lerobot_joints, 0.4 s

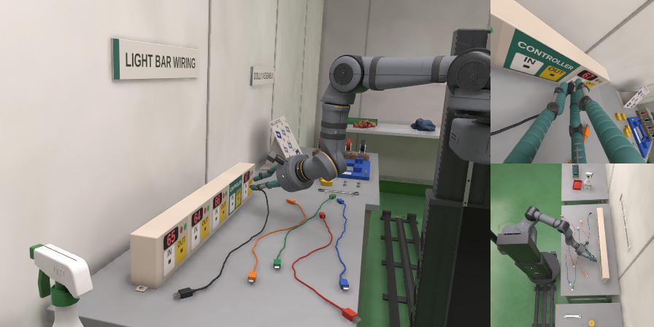R joints 38 78 84 93 29 -76 111, -114 -622 88, -51 -77 -39, -21 -33 92, 20. Torso joints 815. Base. Camera 1197 -297 442, -94 -27 -21, -28 96 4
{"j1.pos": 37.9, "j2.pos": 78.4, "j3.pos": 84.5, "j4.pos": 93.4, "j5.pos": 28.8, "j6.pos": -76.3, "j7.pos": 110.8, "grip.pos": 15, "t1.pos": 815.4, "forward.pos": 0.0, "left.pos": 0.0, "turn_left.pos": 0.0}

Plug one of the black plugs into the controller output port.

{"j1.pos": 44.8, "j2.pos": 83.9, "j3.pos": 84.1, "j4.pos": 97.9, "j5.pos": 1.9, "j6.pos": -81.3, "j7.pos": 112.1, "grip.pos": 8, "t1.pos": 815.4, "forward.pos": -0.1, "left.pos": 0.0, "turn_left.pos": 0.0}
